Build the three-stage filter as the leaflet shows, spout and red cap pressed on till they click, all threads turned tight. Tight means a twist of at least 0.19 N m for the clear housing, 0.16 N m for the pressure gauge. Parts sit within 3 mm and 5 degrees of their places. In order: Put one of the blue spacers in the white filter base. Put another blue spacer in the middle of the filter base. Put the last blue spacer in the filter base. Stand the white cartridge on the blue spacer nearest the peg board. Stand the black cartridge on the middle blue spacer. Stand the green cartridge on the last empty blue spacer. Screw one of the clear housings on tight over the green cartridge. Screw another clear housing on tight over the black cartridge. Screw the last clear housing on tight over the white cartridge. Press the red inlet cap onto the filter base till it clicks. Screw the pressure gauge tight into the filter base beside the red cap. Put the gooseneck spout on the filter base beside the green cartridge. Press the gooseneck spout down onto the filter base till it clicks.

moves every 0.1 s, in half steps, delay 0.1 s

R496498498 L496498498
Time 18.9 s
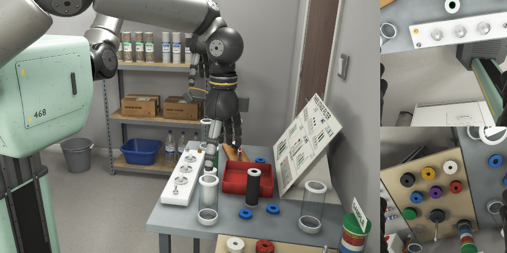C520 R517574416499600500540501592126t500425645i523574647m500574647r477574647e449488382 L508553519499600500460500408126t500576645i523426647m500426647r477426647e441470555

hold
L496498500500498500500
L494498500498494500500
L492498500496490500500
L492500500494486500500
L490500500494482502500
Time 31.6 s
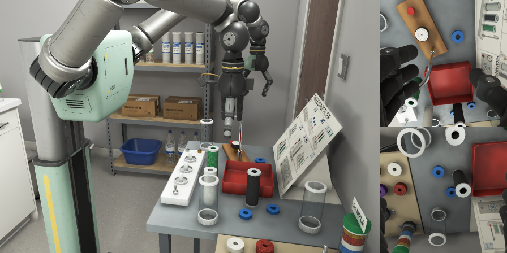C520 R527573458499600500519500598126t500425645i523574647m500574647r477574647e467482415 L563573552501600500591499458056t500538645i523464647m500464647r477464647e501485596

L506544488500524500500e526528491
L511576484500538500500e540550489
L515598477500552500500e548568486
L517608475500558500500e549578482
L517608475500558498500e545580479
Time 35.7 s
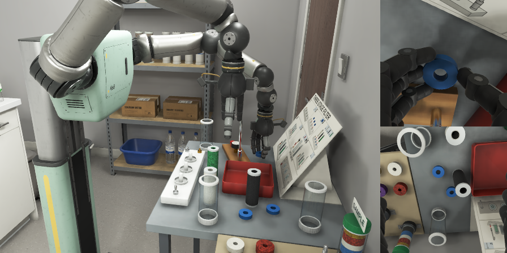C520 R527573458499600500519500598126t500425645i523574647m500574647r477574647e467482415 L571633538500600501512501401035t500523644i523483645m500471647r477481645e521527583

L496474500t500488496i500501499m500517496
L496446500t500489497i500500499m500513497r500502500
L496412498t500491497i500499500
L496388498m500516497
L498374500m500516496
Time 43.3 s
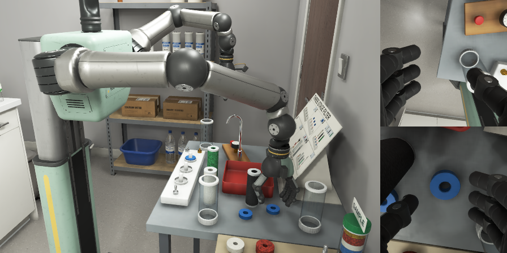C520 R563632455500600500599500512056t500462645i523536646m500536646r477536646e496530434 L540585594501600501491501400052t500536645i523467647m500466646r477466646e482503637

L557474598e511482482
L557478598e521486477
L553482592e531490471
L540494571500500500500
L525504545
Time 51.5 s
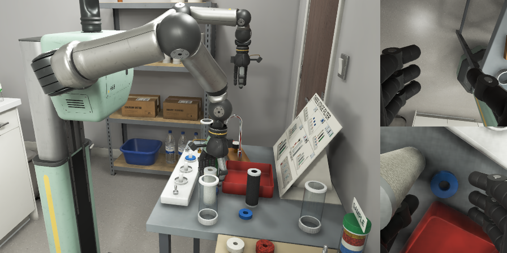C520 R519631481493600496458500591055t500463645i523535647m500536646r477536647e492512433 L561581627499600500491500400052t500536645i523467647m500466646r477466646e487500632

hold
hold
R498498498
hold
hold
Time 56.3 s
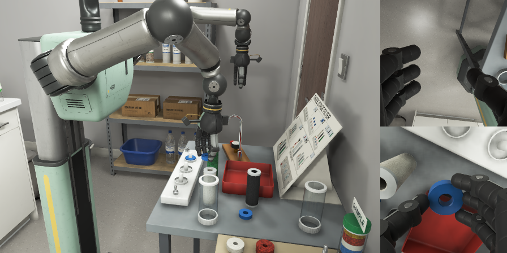C520 R512608488493600499472499596034t500476645i523517645m500528647r477520645e487502428 L561580627499600500491500400052t500536645i523467647m500466646r477466646e487500632

R424518574502548506500
R432546568502542504500m500488497r500499500
R450560550502532504500t500508498i500499500r500501501
R473558525502518502500t500506499i500501500m500489498e519542523
R488540508t500505499m500490498r500502501
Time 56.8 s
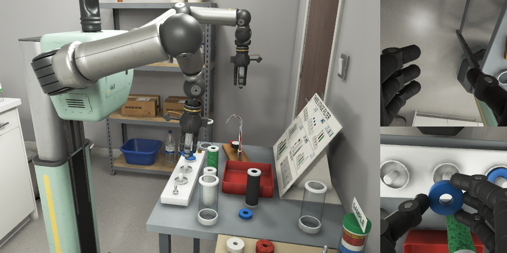C520 R496618506489599504509497600035t500476645i523517645m500528647r477519646e494513437 L561581627499600500491500400052t500536645i523467647m500466646r477466646e487500632

R494518500t500504499i500502500m500491498r500502500
Rt500503499r500502500
Rt500502499i500502500m500492498r500502500
Rt500504499m500490498r500501500
R498500498t500508498i500499500m500488497r500499499
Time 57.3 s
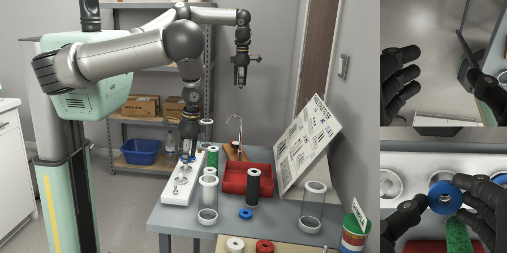C520 R495621506489599504509497600036t500474645i523519645m500527647r477521646e494514438 L561580627500600500491500400052t500536645i523467647m500466646r477466646e487500632

R498504498500500498500t500514496i500496499m500486497r500496499
R498508498t500516495i500494499m500485496r500494499
R498510498498500498500
R498510498t500511497i500498500m500487497r500499500
R498510498t500508498i500501500m500488497r500502500
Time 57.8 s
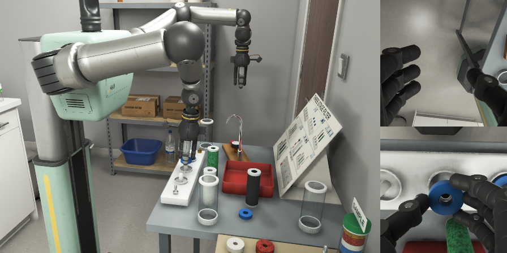C520 R496623506490599503509498600034t500476645i523515645m500528648r477517645e495515438 L561580627499600500491500400052t500536645i523467647m500466646r477466646e487500632

R498510500t500505499i500502501m500489498r500503501
R498510500t500504499i500503501m500490498r500504501
R498510498t500503499i500503501m500491498
R496510498t500502499
R496510498i500502500m500492498r500502500
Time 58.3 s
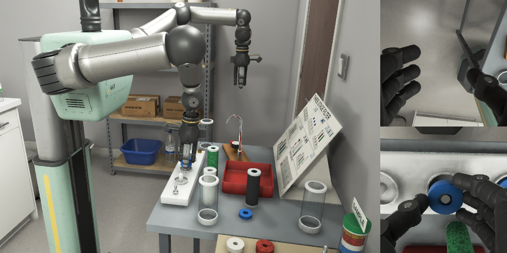C520 R496626506490599503509498600035t500475645i523518646m500528648r477521646e496518439 L561580627499600500491500400052t500536645i523467647m500466646r477466646e487500632

R498510498t500504499i500501500m500491498r500501500
R498510498t500507499i500499500m500490498r500499500
R498510498t500512497i500496499m500487497r500496499
R498510498t500515495i500494498m500485496r500494498
R498510498t500512496i500497499m500487497r500497499
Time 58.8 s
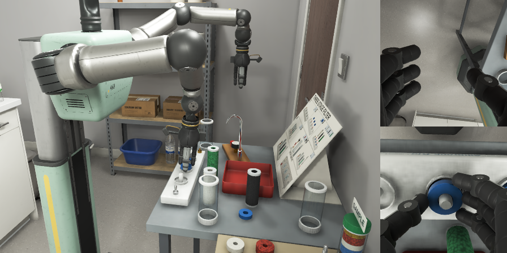C520 R496629506490599503509498600034t500475645i523517646m500527647r477520646e496520440 L561580627499600500491500400052t500536645i523467647m500466646r477466646e487500632

R498498498t500508498i500500499m500489498r500501501
Rt500506499i500502501m500490498
hold
hold
Rr500501500
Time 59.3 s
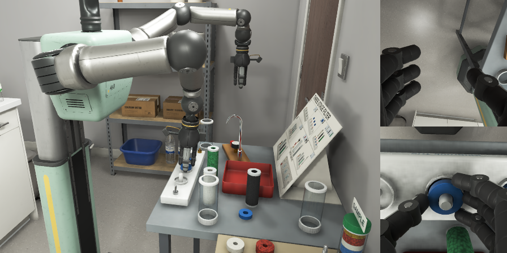C520 R496629506491599503509498600035t500475645i523518646m500528648r477519646e496520439 L561581627499600500491500400052t500536645i523467647m500466646r477466646e487500632

hold
Rt500506498m500490497
Rt500503499m500496499
Rt500499500m500501500r500499500
Ri500501500r500501500
Rt500499500
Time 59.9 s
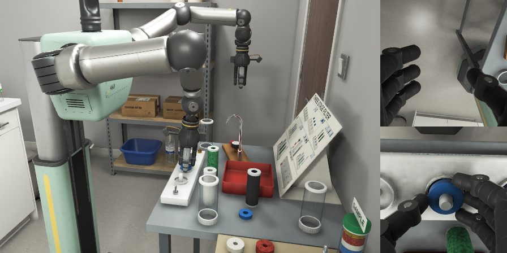C520 R496629506490599503509498600037t500474645i523518646m500529648r477520646e496520440 L561580627499600500491500400052t500536645i523467647m500466646r477466646e487500632

Rt500499500i500502500m500501500r500502500
Rt500498500i500503500m500502500r500502500
Rt500494499i500507500m500505499r500506500
Rt500492499i500512500m500507499r500510500
R498482498t500490500i500514500m500508499r500513501
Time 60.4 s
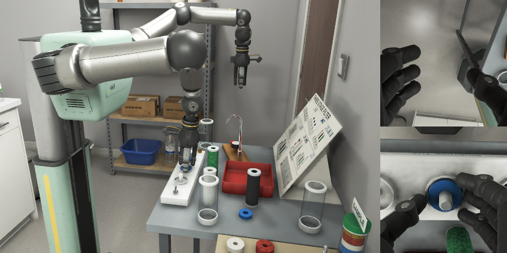C520 R496629506490599503509498600044t500471645i523523646m500533647r477524646e496520440 L561580627499600500491500400052t500536645i523467647m500466646r477466646e487500632

R496460498t500493500m500504499
R496428498
R496400498m500498500
R504396490500496500500e475432481
R513414478500490500500e473440477
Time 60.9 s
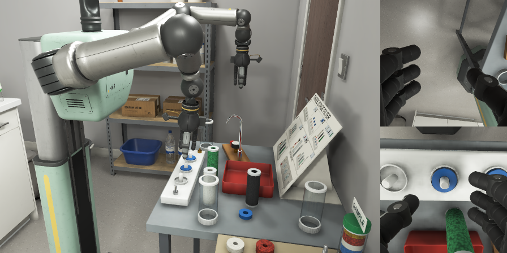C520 R496612506491600503509497600056t500463645i523535646m500537646r477535647e493512437 L561580627499600500491500400052t500536645i523467647m500466646r477466646e487500632

R535444453500480498500e475458469
R556476428498468498500e479476461
R569494412498460496500e481488461
R573502406500456496500e479488459
R573504406500454496500
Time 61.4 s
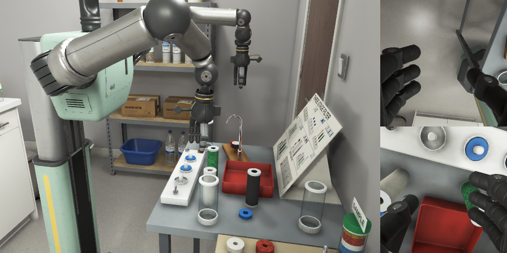C520 R509602489493600501482498598055t500463645i523535646m500536647r477535647e486501427 L561581627499600500491500400052t500536645i523467647m500466646r477466646e487500631

R573502406500454494500
R573504406500454494500
R573504406500454494500
R573506406500456494500e494498490
R571510408500456494500e500514486
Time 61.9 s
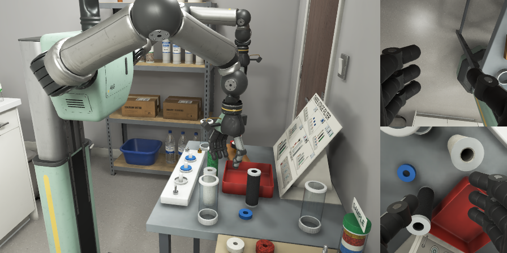C520 R530604463497600499443499582055t500463645i523535646m500536647r477535647e481500418 L561580627500600500491500400052t500536645i523467647m500466646r477466646e487500632

R556530426500464496500e512538486
R534556451500476498500e520560487
R519584473500488498500e524572493
R506602490500496498500e524570501
R498594498
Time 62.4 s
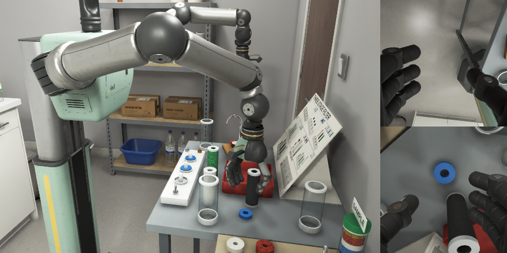C520 R541619448499600500425499566055t500463645i523535646m500536647r477535647e484510414 L561581627500600500491500400052t500536645i523467647m500466646r477466646e487500632

R496570500
R496538500e510536504
Re504520500
hold
hold
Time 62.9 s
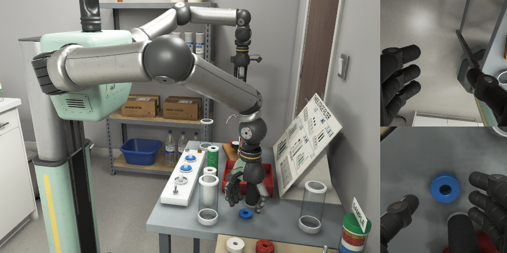C520 R541632449499600499425500566055t500463645i523535646m500536647r477535647e487521414 L561581627500600500491500400052t500536645i523467647m500466646r477466646e487500632

R498514500
R500528500502500500500
R498536500
R498532498
R496520498
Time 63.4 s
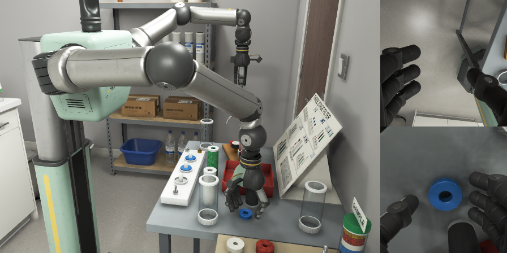C520 R541638449499600500425499566055t500463645i523535646m500536647r477535647e488525415 L561581627499600500491500400052t500536645i523467647m500466646r477466646e487500632

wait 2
Rr500501500
Rt500502500i500499500m500498500r500499500
Rt500505500i500495500m500495500r500495500
Rt500509500i500492500m500491500r500491500
Rt500511500i500489500m500489500r500489500
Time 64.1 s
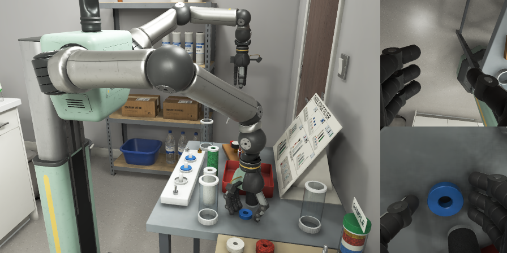C520 R541639449499600500425499566051t500465645i523533646m500534647r477533646e488526415 L561580627500600500491500400052t500536645i523467647m500466646r477466646e487500632

Rt500503499i500499500m500499500r500499500
Rt500510497i500496499m500496499r500496499
Rt500516495i500493498m500492498r500493498
Rt500516496i500491499r500492499
R498498498i500494499m500490498r500494499
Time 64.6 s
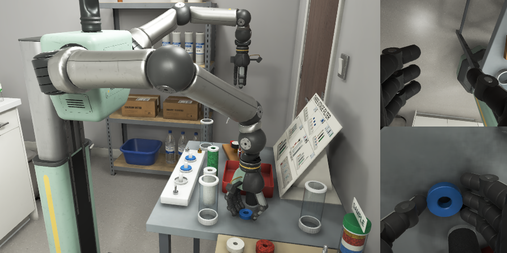C520 R541640449499600500425499566036t500474643i523525645m500527646r477525646e488526415 L561581627499600500491500400052t500536645i523467647m500466646r477466646e487500632

R498486498i500496499m500487497r500496499
R498472500t500511497i500497500m500484497r500496499
R498462500t500511497m500483496
R496464498
R496478498
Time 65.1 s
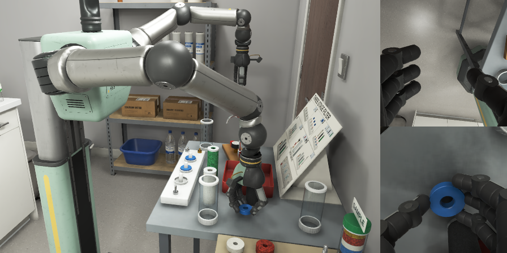C520 R541635449499600500425499566035t500477643i523518645m500529647r477520645e487523414 L561581627499600500491500400052t500536645i523467647m500466646r477466646e487500632

hold
hold
hold
R498474498
R498444498
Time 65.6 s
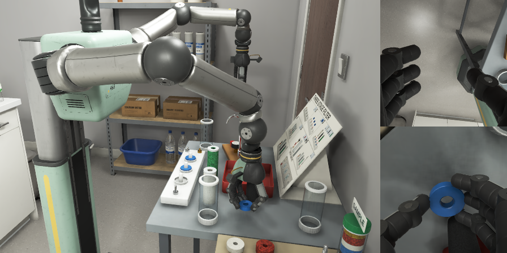C520 R541632449499600500425499566034t500477644i523517645m500529647r477519645e486521413 L561581627499600500491500400052t500536645i523467647m500466646r477466646e487500632

R498412500
R492394502502502500500e482438499
R478400511502510500500
R459424523500520502500
R431456544498534504500
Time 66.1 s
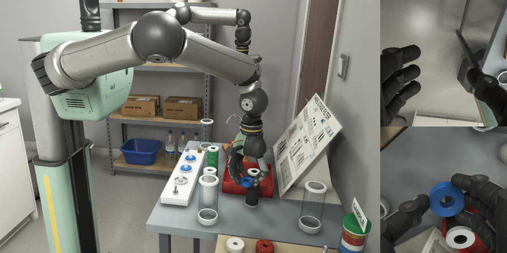C520 R540610450500600501427499569034t500477644i523517645m500529647r477519645e482509411 L561580627499600500491500400052t500536645i523467647m500466646r477466646e487500632

R410480563500548504500
R398494569500554504500e496504492
R396498571500556504500e500492506
R394498573502556506500e502484514
R394498571502556506500e509494516
